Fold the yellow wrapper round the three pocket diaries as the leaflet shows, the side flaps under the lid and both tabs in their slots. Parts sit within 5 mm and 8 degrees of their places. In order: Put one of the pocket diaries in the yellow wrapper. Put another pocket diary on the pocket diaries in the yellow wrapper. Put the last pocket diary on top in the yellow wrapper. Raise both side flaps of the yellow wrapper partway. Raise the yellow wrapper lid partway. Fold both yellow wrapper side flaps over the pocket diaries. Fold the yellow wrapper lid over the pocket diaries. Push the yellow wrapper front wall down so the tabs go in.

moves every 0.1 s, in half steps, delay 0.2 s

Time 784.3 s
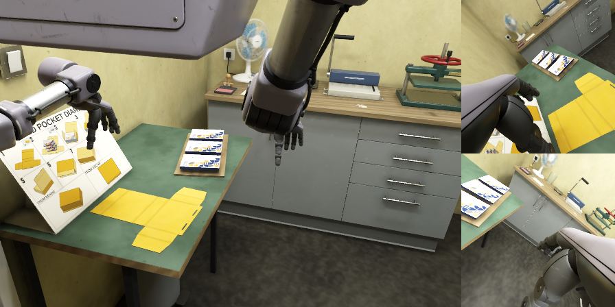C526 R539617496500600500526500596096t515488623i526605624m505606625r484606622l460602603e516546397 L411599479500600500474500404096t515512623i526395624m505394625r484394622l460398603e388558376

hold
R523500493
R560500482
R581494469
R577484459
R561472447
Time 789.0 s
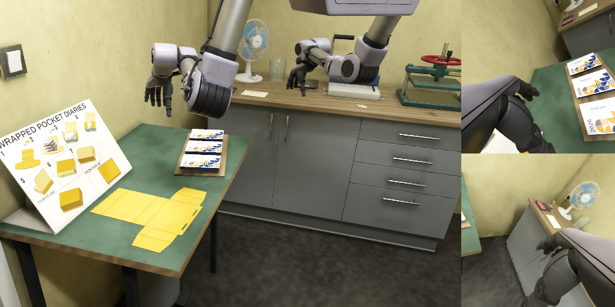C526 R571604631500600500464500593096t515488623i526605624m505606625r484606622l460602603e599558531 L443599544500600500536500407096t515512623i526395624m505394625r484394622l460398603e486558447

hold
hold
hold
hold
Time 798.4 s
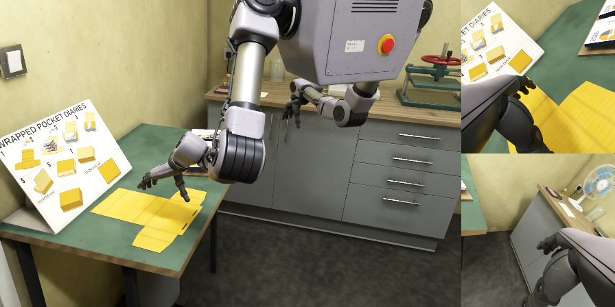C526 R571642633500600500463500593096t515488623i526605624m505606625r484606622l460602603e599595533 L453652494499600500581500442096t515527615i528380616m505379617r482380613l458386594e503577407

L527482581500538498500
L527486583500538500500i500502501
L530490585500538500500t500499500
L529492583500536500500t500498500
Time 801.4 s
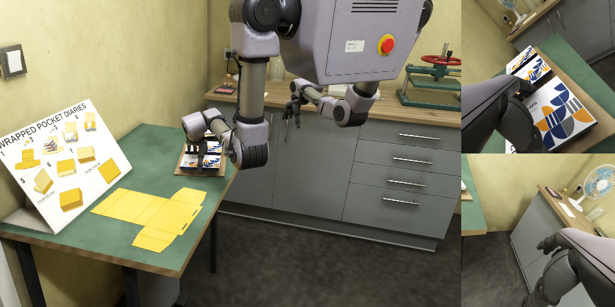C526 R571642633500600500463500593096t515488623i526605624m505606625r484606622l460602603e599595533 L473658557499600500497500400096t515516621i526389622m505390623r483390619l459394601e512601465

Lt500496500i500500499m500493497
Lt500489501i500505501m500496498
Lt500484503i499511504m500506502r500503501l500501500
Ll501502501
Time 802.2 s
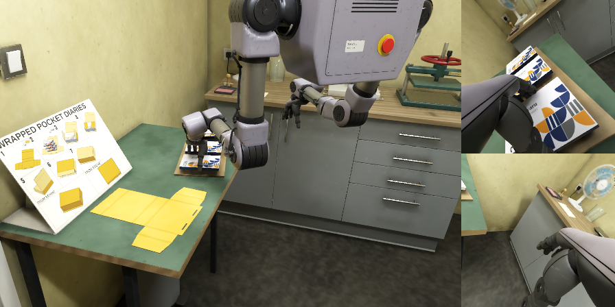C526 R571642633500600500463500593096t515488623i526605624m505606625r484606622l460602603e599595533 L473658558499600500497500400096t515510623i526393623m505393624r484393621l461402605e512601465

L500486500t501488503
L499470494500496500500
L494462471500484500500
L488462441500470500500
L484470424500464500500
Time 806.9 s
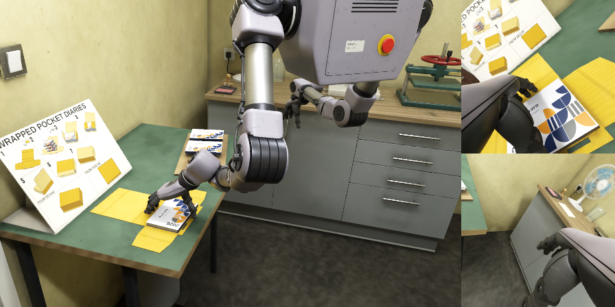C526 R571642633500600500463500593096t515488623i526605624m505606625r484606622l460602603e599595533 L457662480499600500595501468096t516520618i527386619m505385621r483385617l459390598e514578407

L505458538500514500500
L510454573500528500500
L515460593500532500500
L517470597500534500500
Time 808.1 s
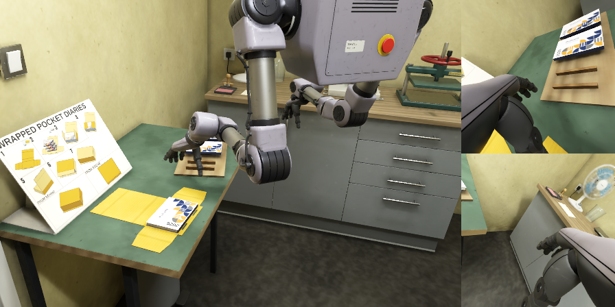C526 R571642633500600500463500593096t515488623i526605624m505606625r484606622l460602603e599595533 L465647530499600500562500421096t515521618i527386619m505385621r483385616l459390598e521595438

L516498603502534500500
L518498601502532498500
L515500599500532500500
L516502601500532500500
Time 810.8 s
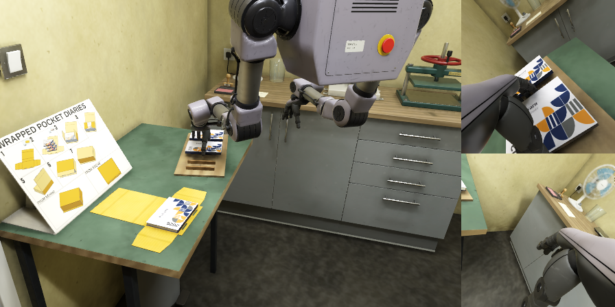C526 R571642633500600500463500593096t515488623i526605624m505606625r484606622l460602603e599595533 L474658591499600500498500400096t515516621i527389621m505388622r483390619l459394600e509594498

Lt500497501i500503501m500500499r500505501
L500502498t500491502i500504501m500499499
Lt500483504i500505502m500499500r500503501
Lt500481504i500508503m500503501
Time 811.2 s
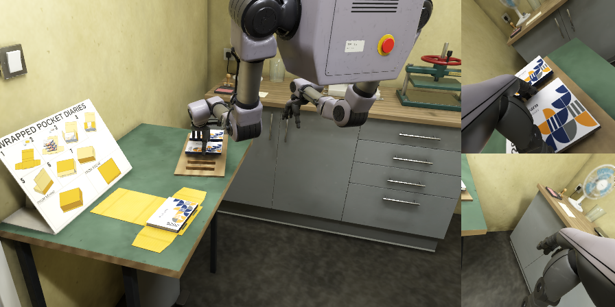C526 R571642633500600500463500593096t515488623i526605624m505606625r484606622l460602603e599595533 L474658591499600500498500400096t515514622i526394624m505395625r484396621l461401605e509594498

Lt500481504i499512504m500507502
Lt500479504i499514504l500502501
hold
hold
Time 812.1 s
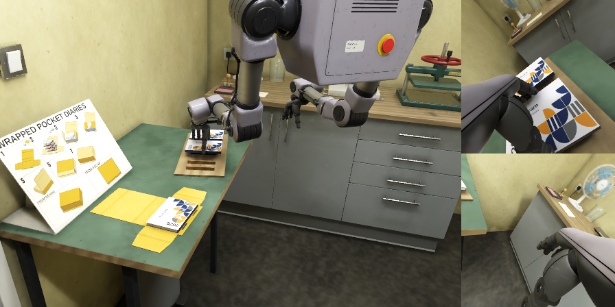C526 R571642633500600500463500593096t515488623i526605624m505606625r484606622l460602603e599595533 L474655591499600501498501400096t514512623i526394624m505395625r484395621l461403606e510595497

L486480399500466500500
L485486401500466500500
L482490397500466498500t502478505i500510503r500503501
L482492396498466498500
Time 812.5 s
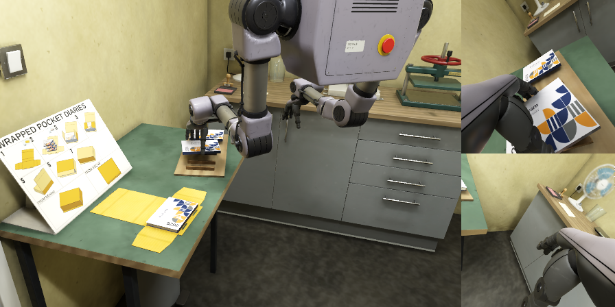C526 R571642633500600500463500593096t515488623i526605624m505606625r484606622l460602603e599595533 L472648572499600501520501402096t514512623i526394624m505395625r484395621l461403606e517600479

L482494396498468500500
L484498397500468500500
L484500397500466500500i499512503r500504501
L484502395498466500500
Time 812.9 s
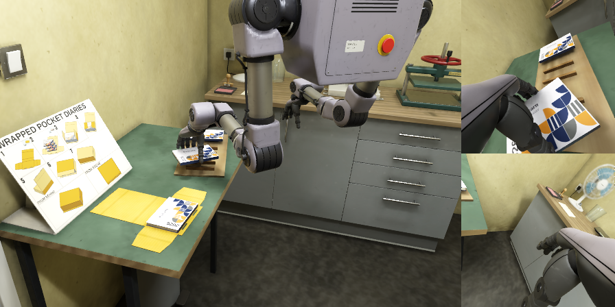C526 R571642633500600500463500593096t515488623i526605624m505606625r484606622l460602603e599595533 L468646549500600501545501410096t515512623i526393624m505395625r484395622l461403606e520600458

L484504397498468500500
L484506399500468500500
L484508397500466500500
L484510399498468500500
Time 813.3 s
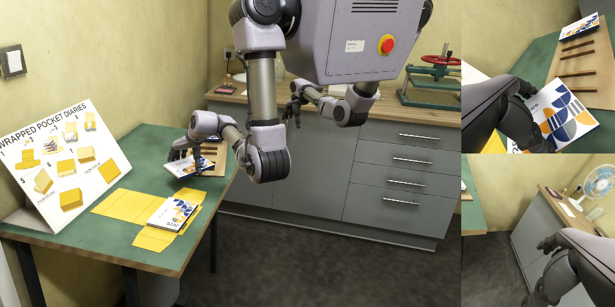C526 R571642633500600500463500593096t515488623i526605624m505606625r484606622l460602603e599595533 L464647523500600501568501427096t515512623i526394624m505395625r484395622l461403606e521593432

L484512399498468500500
L484516399500468500500
L484522399500466500500
L485528405500466502500
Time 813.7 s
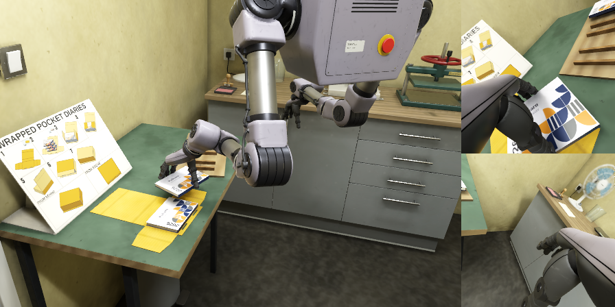C526 R571642633500600500463500593096t515488623i526605624m505606625r484606622l460602603e599595533 L461649504500600500582500443096t515512623i526394624m505395625r484395622l461403606e518586418

L486532411500468502500t500479504i500511503r500503501
L493522446500482500500i500511503r500503501
Li500511503r500503501
L500500502t500479504i500511503r499503501
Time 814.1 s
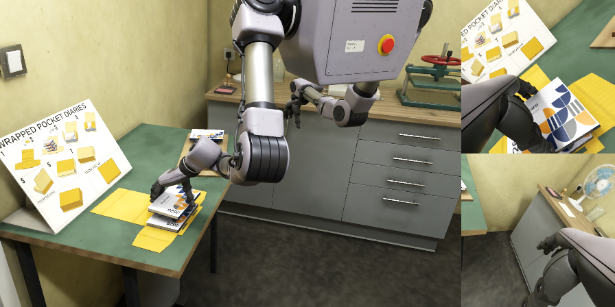C526 R571642633500600500463500593096t515488623i526605624m505606625r484606622l460602603e599595533 L458654482499600501594501465096t515512623i526394624m505395625r484395622l461403606e513575405

Li500511503r499503501
L500500500i500511503r499503501
L496510501i500511503r499503501
L494520503500502500500i500511503r499503501
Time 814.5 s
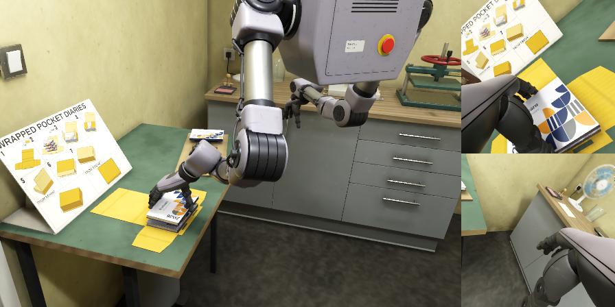C526 R571642633500600500463500593096t515488623i526605624m505606625r484606622l460602603e599595533 L458656480499600501595501468096t514512623i526394624m505395625r484394622l461403606e513574404

L496520503500504500500t501479504i500511503r499503501
L500516500t501484504i500509503m500504500r499502501
Lt500495501i500503501m500501500r500501500
Lt500501500i500500499m500499500r500500499
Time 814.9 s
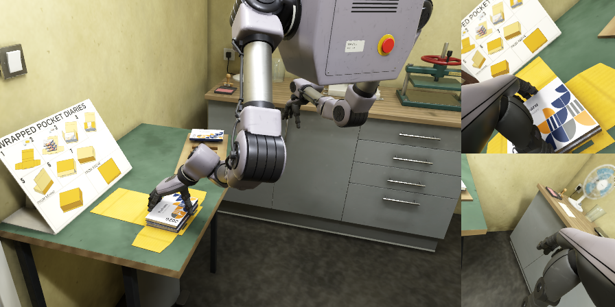C526 R571642633500600500463500593096t515488623i526605624m505606625r484606622l460602603e599595533 L457659481499600501594501466096t514512623i526394624m505395625r484394622l461403606e512576405

L500502500i500500499r500499499l500499500
Li500499499m500499500l500499499
Lt500499500i500498499m500499499r500498500l500498499
Lt500502499i500497498m500497498r500497498l499496498
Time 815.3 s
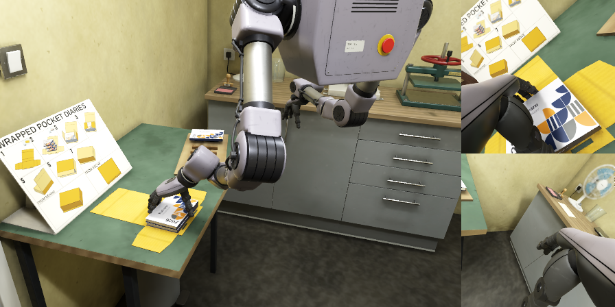C526 R571642633500600500463500593096t515488623i526605624m505606625r484606622l460602603e599595533 L457660480500600500594500466096t514514622i526393623m505393625r484394621l461404606e512576406

Lt501507496i501493496m500494496r499493496l499493497
Lt501510494i501492495m500492495r499492495l497486491
Lt501506496i501494497m500495497r499495497l498489493
Lt500501499i500498499
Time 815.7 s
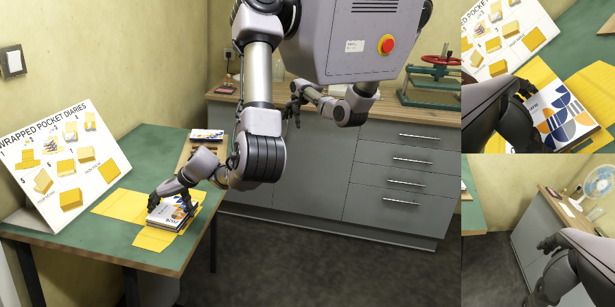C526 R571642633500600500463500593096t515488623i526605624m505606625r484606622l460602603e599595533 L457660480500600501594501466096t515518620i527388620m505389622r483388618l461400604e512576406

Li500501501
hold
Li500502501
Li500501501
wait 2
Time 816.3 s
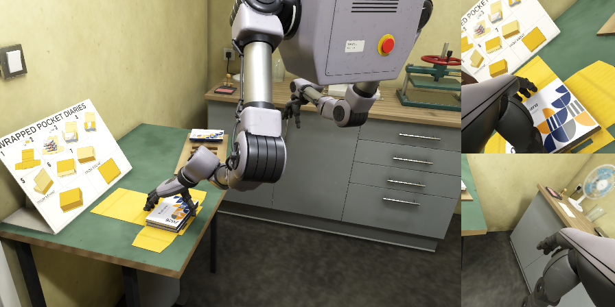C526 R571642633500600500463500593096t515488623i526605624m505606625r484606622l460602603e599595533 L457660480499600501594501466096t515521618i527386619m505385620r483385616l459390598e512576406

L500476500
L500452500
L500446498
L500450500
L502470500
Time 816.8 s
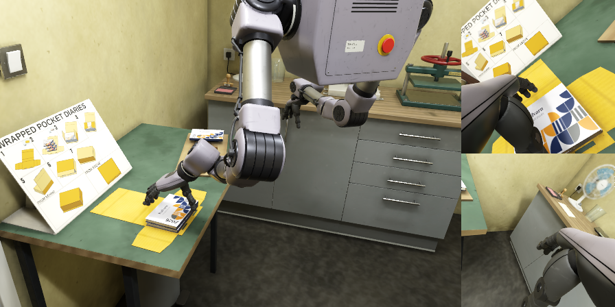C526 R571642633500600500463500593096t515488623i526605624m505606625r484606622l460602603e599595533 L457653480499600501594501466096t515521618i527386619m505385620r483385616l459390598e511574403

hold
L500500500
hold
hold
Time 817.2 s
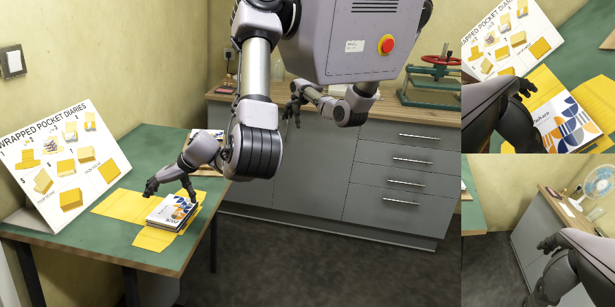C526 R571642633500600500463500593096t515488623i526605624m505606625r484606622l460602603e599595533 L457648480500600501594501466096t515521618i527386619m505385620r483385616l459390598e510571401

hold
B502499495
B508495481
B514490467
B516488462
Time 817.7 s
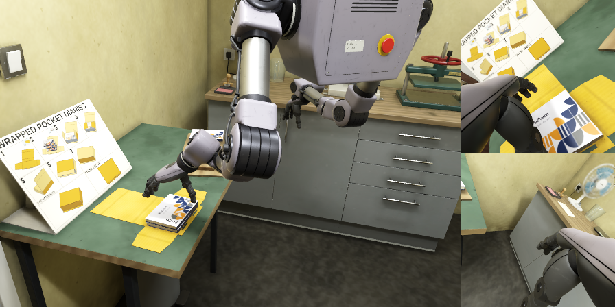C526 R574642634500600500465500594096t515488623i526605624m505606625r484606622l460602603e601595533 L457648484499600500593501464096t515521618i527386619m505385620r483385616l459390598e508571403

B512491472
B504496488
hold
hold
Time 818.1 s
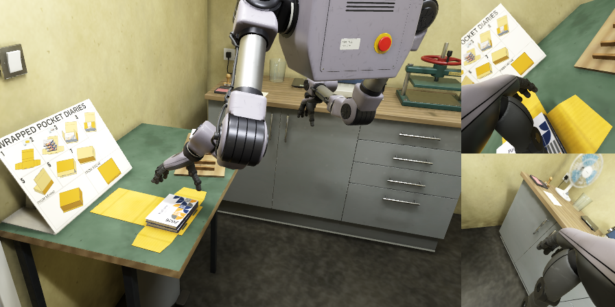C526 R590642640500600500473500596096t515488623i526605624m505606625r484606622l460602603e607595536 L460648500500600501590501456096t515521618i527386619m505385620r483385616l459390598e504571415

hold
hold
hold
L506496544500512500500m500499500l500499499
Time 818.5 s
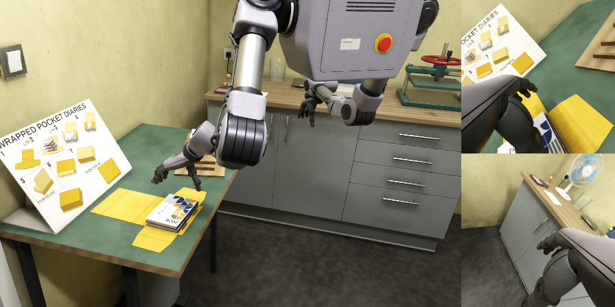C526 R589642639500600500473500596096t515488623i526605624m505606625r484606622l460602603e607595536 L460648499500600501590501457096t515521618i527386619m505385620r483385616l459390598e504571414

L510494589500524500500
L515494611500526500500
L515494607500526500500
L512496603500528500500
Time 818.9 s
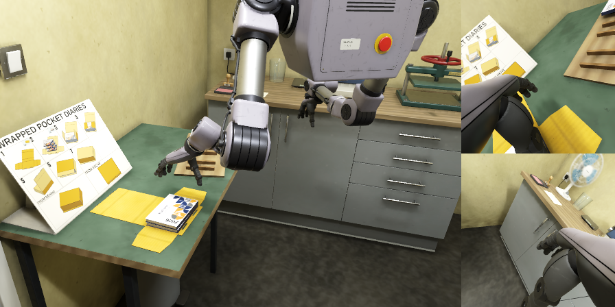C526 R589642639500600500473500596096t515488623i526605624m505606625r484606622l460602603e607595536 L462647511499600501585501447096t515521618i527386619m505385620r483385616l458390597e507577420

L512498605500528500500
L512498601500526500500
L514498605500528500500
L512500603500528500500
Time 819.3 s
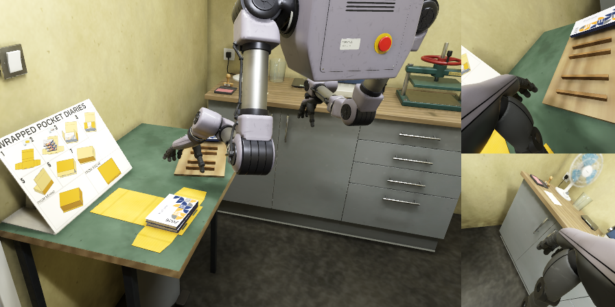C526 R589642639500600500473500596096t515488623i526605624m505606625r484606622l460602603e607595536 L464647534500600500572501431096t515521618i527386619m505385620r483385616l458389597e512591439

L512500605500528500500
L512500605500526500500
L514500605500526500500
L514500603502528500500
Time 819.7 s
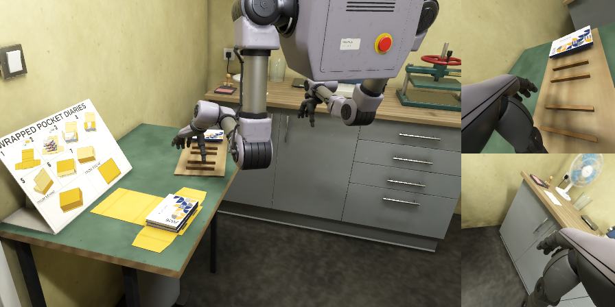C526 R589642639500600500473500596096t515488623i526605624m505606625r484606622l460602603e607595536 L467647557499600500556500417096t515521618i527386619m505385620r483385616l458389597e514598460

L512500601502528500500
L512500603500526500500
L512502603500526500500
L514502603502526500500
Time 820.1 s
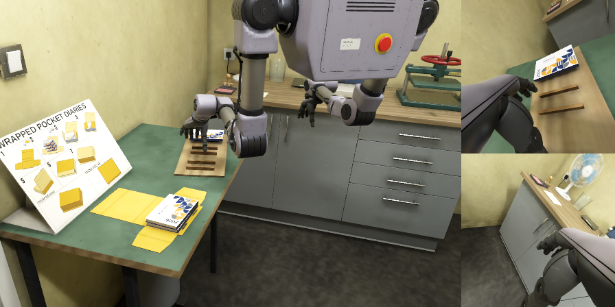C526 R589642639500600500473500596096t515488623i526605624m505606625r484606622l460602603e607595536 L470647583499600500535500406096t515521618i527386619m505385620r483385616l458389597e512600487

L512502603502526500500
L512504601500526500500
L512506605500528500500
L512508603500526500500
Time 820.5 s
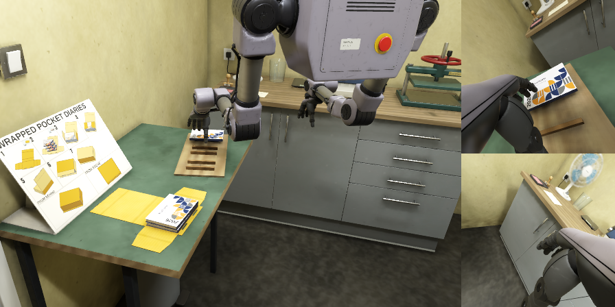C526 R589642639500600500473500596096t515488623i526605624m505606625r484606622l460602603e607595536 L473648603500600500517500402096t515521618i527386619m505385620r483385616l458389597e509597503

L511508595502524500500
L508506557502516500500
L502502516
hold
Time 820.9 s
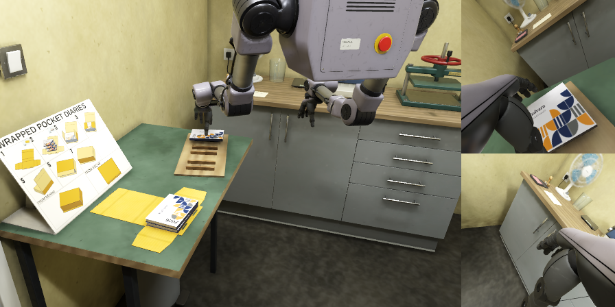C526 R589642639500600500473500596096t515488623i526605624m505606625r484606622l460602603e607595536 L475649625500600500498500400096t515521618i527386619m505385620r483385616l458389597e504586526

hold
L500524502m500501500l500501501
L500546502
L500544500
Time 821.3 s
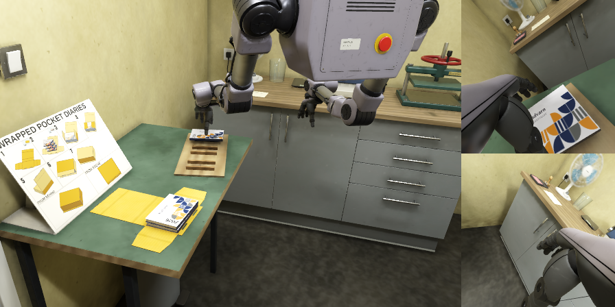C526 R589642639500600500473500596096t515488623i526605624m505606625r484606622l460602603e607595536 L475650625500600500497500400096t515521618i527386619m505385620r483385616l458389597e504584529

L500528500
L500514498
hold
hold
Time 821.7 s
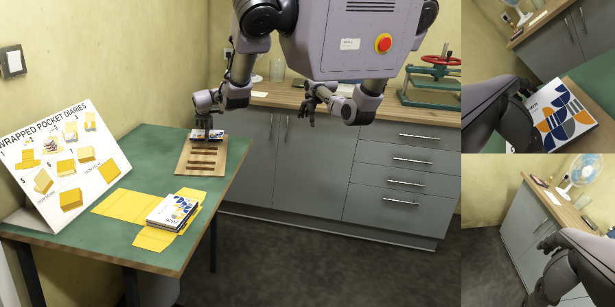C526 R589642639500600500473500596096t515488623i526605624m505606625r484606622l460602603e607595536 L475658625500600500497500400096t515521618i527386619m505385620r483385616l459390598e502582532

Lt500498501i500502501m500501501r500501501l500502501
Lt500497501m500500501r500502502
Lt500492503i500505502m500502501
Lt501500500i500501500m500501500
Lt500496501i500502501m500502500r500505502l501503503
Lt500493502i500504501m500502500r501505503l501504503
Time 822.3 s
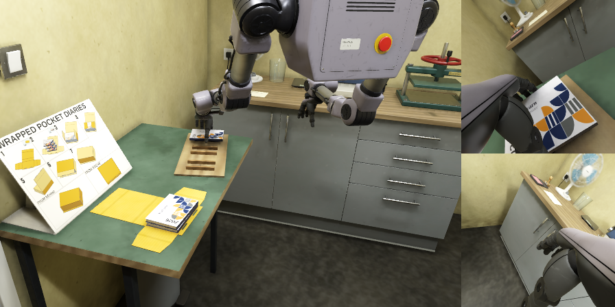C526 R589642639500600500473500596096t515488623i526605624m505606625r484606622l460602603e607595536 L475658625500600500497500400096t515518619i527388621m505386621r483387618l459392599e502582531

Lt500486504i500507503m500504501
Lr500502501
L500500500t500491502i500505502m500503501l500501501
Li500506502m500502501r500502501l500502501
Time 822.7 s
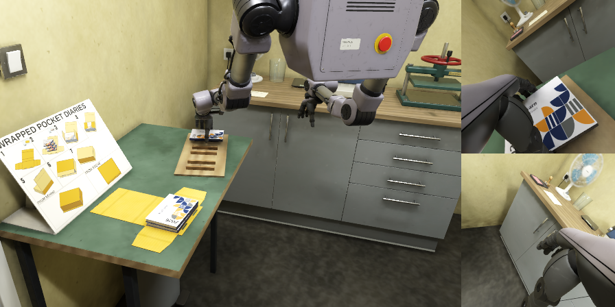C526 R589642639500600500473500596096t515488623i526605624m505606625r484606622l460602603e607595536 L475658625500600500497500400096t515510622i526392622m505390622r484391621l460396602e502582531

Lt500491502i500507502m500502501r500503501
Lm500502501
Lt500490502i500507502m500502501r500504501l500501501
Lr500503501
hold
L500498500
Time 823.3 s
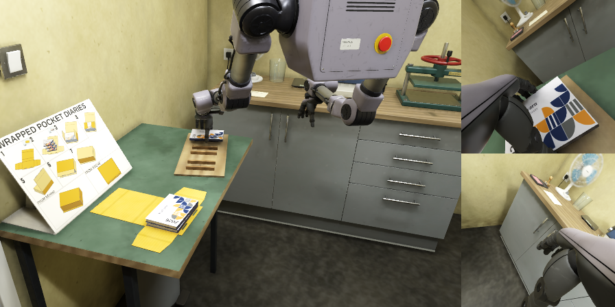C526 R589642639500600500473500596096t515488623i526605624m505606625r484606622l460602603e607595536 L475658625500600500497500400096t515509622i526393622m505392623r484393621l460398603e502582532

L500486500
L499472494500498500500
L495464462500490500500
L490464425500480500500
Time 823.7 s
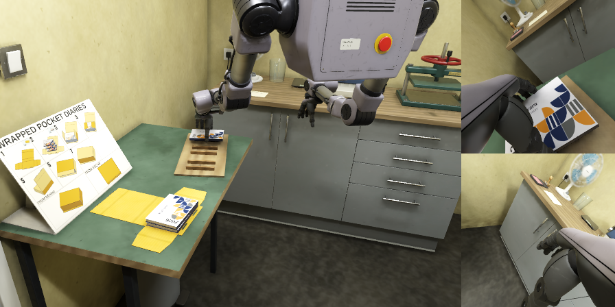C526 R589642639500600500473500596096t515488623i526605624m505606625r484606622l460602603e607595536 L475657625500600500497500400096t515509622i526393622m505392623r484393621l460399604e503582531

L488472399500474500500
L486478399500474500500r500503501
L486482399500474500500
L486486399500474500500
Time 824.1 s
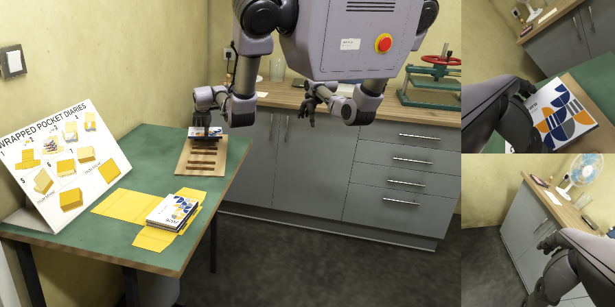C526 R589642639500600500473500596096t515488623i526605624m505606625r484606622l460602603e607595536 L474649608500600500513500401096t515509622i526393622m505392623r484393621l460399604e508595508

L486492399498474498500
L484494397498474498500
L486494399500476500500
L486494399500476500500
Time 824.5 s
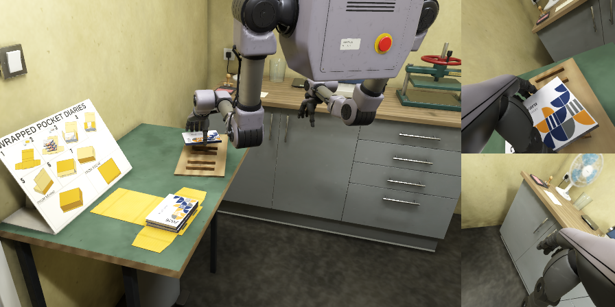C526 R589642639500600500473500596096t515488623i526605624m505606625r484606622l460602603e607595536 L471646586500600500532500405096t515509622i526393623m505392623r484393622l460399604e512600487

L486496395498474500500r500503501
L486498399498474500500r500503501
L486500399498474500500r500503501
L486500397500474500500r500503501
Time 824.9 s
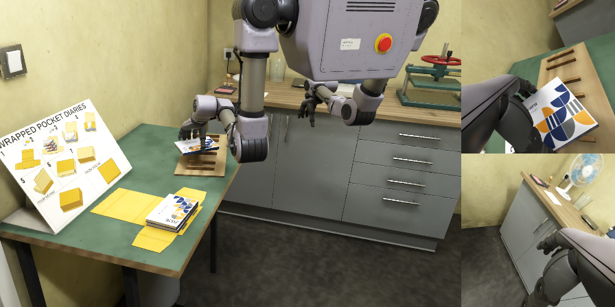C526 R589642639500600500473500596096t515488623i526605624m505606625r484606622l460602603e607595536 L468645566500600500548500412096t515509622i526393623m505392623r484393622l460399604e513600471

L486500397500476500500r500503501
L488502399498476500500r500503501
L488504401498476500500t501489502r500503501
L486504401500474500500r500503501
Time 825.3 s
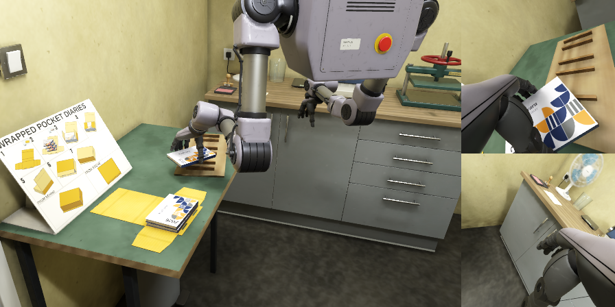C526 R589642639500600500473500596096t515488623i526605624m505606625r484606622l460602603e607595536 L465645543500600500564500423096t515509622i526393623m505392623r484393622l460399604e512595449

L486504395500474500500r500503501
L486506397500476500500i500507502
L486508401500474500500i500507502r500503500
L486510401498474500500i500507502r500503500
